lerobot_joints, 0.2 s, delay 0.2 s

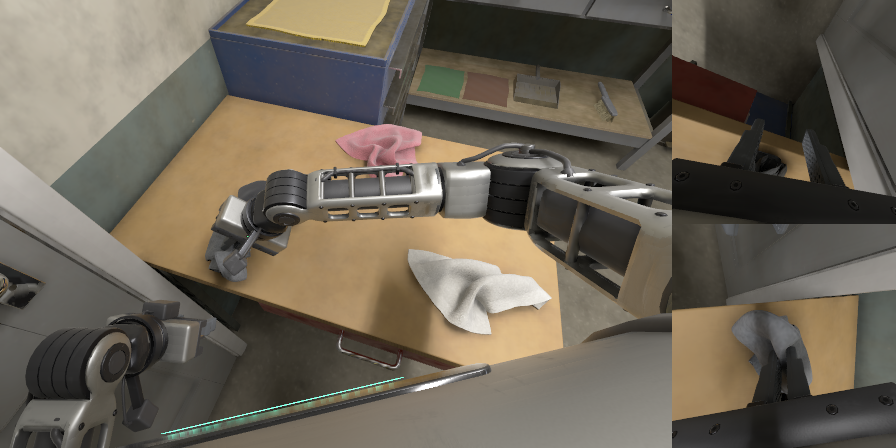R joints 54 14 -88 91 48 -46 100, 404 122 856, 20 59 -79, 25 74 62, 8. L joints -30 10 -6 136 8 -81 -5, 281 192 833, 39 -12 -91, 29 96 0, 46. Torso joints 479. Base. Head -12 57. Camera 108 -14 1338, 53 -11 -84, -20 -98 0
{"right_j1.pos": 53.7, "right_j2.pos": 14.3, "right_j3.pos": -87.7, "right_j4.pos": 91.4, "right_j5.pos": 48.4, "right_j6.pos": -46.5, "right_j7.pos": 99.9, "right_grip.pos": 7, "left_j1.pos": -29.7, "left_j2.pos": 10.2, "left_j3.pos": -6.0, "left_j4.pos": 136.0, "left_j5.pos": 8.0, "left_j6.pos": -81.3, "left_j7.pos": -4.8, "left_grip.pos": 42, "t1.pos": 478.6, "forward.pos": 0.0, "left.pos": 0.0, "turn_left.pos": 0.0, "pan.pos": -11.5, "tilt.pos": 57.4}

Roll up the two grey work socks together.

{"right_j1.pos": 46.2, "right_j2.pos": 22.2, "right_j3.pos": -87.4, "right_j4.pos": 93.5, "right_j5.pos": 42.0, "right_j6.pos": -27.2, "right_j7.pos": 97.5, "right_grip.pos": 5, "left_j1.pos": -29.6, "left_j2.pos": 10.3, "left_j3.pos": -6.0, "left_j4.pos": 136.0, "left_j5.pos": 8.1, "left_j6.pos": -81.3, "left_j7.pos": -4.8, "left_grip.pos": 42, "t1.pos": 478.4, "forward.pos": 0.2, "left.pos": 0.2, "turn_left.pos": 0.0, "pan.pos": -11.4, "tilt.pos": 57.4}
